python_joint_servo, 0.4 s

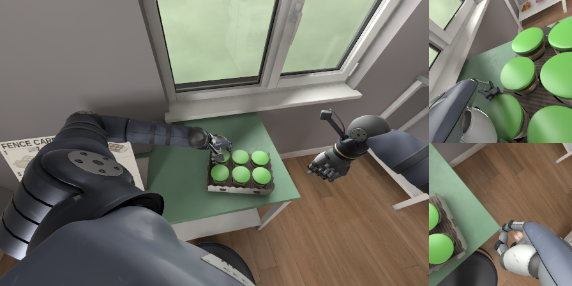R joints 78 27 -86 89 82 -88 92, 501 -61 937, -55 32 -77, 66 -39 -64, 0, tips 33 78 95, 29 109 121, 5 40 64, -10 37 59, -22 38 54. L joints 33 65 -65 115 29 -47 51, 466 262 818, 0 0 -100, -97 23 0, 73, tips 15 -4 124, 24 -93 125, 7 -91 125, -10 -42 56, -22 -42 51. Torso joints 733. Head 36 52. Camera 112 44 1437, 50 36 -78, 58 -81 0
right.servo_j([1.358, 0.476, -1.508, 1.547, 1.435, -1.532, 1.599])
right.gripper.move(0.000)
right.move_thumb(0.033, 0.078, 0.095)
right.move_index(0.029, 0.109, 0.121)
right.move_middle(0.005, 0.040, 0.064)
right.move_ring(-0.010, 0.037, 0.059)
right.move_little(-0.022, 0.038, 0.054)
left.servo_j([0.570, 1.130, -1.130, 2.009, 0.501, -0.822, 0.881])
left.gripper.move(0.073)
left.move_thumb(0.015, -0.004, 0.124)
left.move_index(0.024, -0.093, 0.125)
left.move_middle(0.007, -0.091, 0.125)
left.move_ring(-0.010, -0.042, 0.056)
left.move_little(-0.022, -0.042, 0.051)
torso.move(0.733)
head.move(0.621, 0.902)

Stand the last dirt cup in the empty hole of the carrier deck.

right.move_index(0.029, 0.109, 0.122)
right.move_little(-0.022, 0.037, 0.055)
left.gripper.move(0.085)
left.move_thumb(0.015, 0.003, 0.124)
left.move_index(0.024, -0.096, 0.125)
left.move_middle(0.007, -0.097, 0.125)
left.move_ring(-0.010, -0.041, 0.064)
left.move_little(-0.022, -0.040, 0.055)
head.move(0.619, 0.902)
